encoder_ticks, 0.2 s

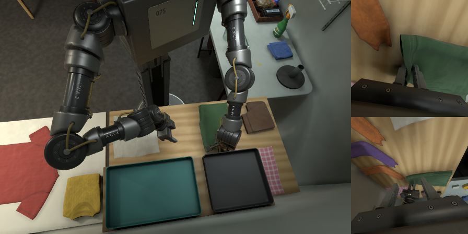R joints 73 43 -111 132 -40 -44 91, 390 -152 992, 31 38 -87, -89 44 -13, 59. L joints 66 -15 -137 30 -55 24 -145, 527 61 815, -14 6 -99, -90 41 15, 18. Torso joints 915. Base. Camera 596 -316 1831, -30 24 -92, 52 85 5
2879,2534,787,3547,1591,1548,3079,59,2797,1878,487,2389,1424,2319,400,18,915,0,0,2048

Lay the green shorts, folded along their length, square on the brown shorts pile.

2880,2534,787,3547,1590,1550,3080,59,2782,1855,441,2338,1421,2376,399,14,915,0,0,2048
